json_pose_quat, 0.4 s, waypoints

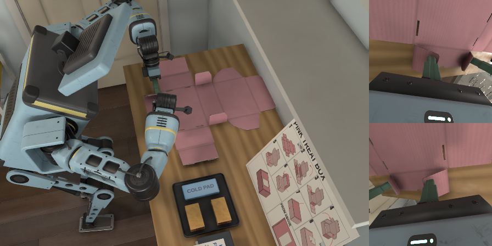R 458 -76 55, -4 35 -94, 9 -93 -35, 0. L 439 91 54, 4 -37 -93, 9 -93 37, 0. Base. Camera 446 -999 1271, 6 59 -80, 99 -13 -3
{"right": {"position": [0.458, -0.076, 0.055], "rotation": [0.180, -0.982, -0.048, 0.011], "gripper": 0.000}, "left": {"position": [0.439, 0.091, 0.054], "rotation": [0.187, 0.981, 0.051, 0.013], "gripper": 0.000}, "base": [0.000, 0.000, 0.000]}

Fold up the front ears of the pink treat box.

{"right": {"position": [0.458, -0.068, 0.020], "rotation": [0.166, -0.985, -0.049, 0.008]}, "left": {"position": [0.440, 0.082, 0.020], "rotation": [0.173, 0.984, 0.050, 0.014]}}
